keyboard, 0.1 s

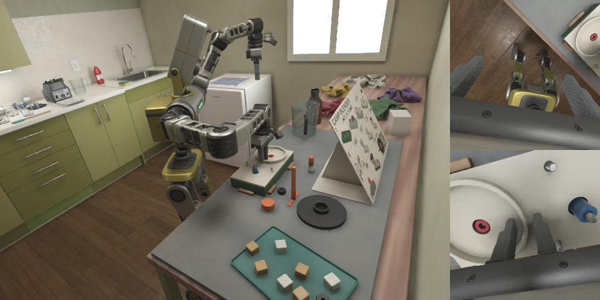R 98 561 939, 0 100 0, -57 0 -82, 24. L 122 278 1248, 0 100 0, -10 0 -99, 110. Base. Camera 1589, -5 47 88, 99 12 0

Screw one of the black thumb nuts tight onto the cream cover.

R> d1 r10 s5 q5
